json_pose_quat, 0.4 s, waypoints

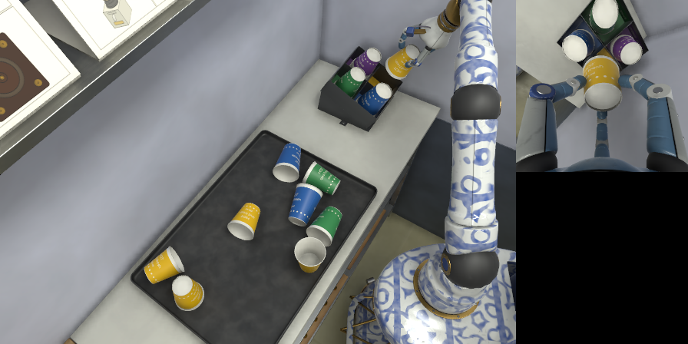R 169 -621 264, 38 -22 -90, -16 -97 18, 55, tips 0 -35 147, 31 18 147, -31 18 146. Base. Camera 399 398 1111, 15 -54 -83, -98 -16 -7
{"arm": {"position": [0.169, -0.621, 0.264], "rotation": [0.103, 0.972, -0.060, 0.202], "gripper": 0.055, "thumb": [0.000, -0.035, 0.147], "index": [0.031, 0.018, 0.147], "middle": [-0.031, 0.018, 0.146]}, "base": [0.000, 0.000, 0.000]}

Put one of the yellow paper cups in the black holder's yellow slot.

{"arm": {"position": [0.188, -0.662, 0.156], "gripper": 0.053, "thumb": [0.000, -0.034, 0.146], "index": [0.030, 0.017, 0.147], "middle": [-0.030, 0.018, 0.146]}}
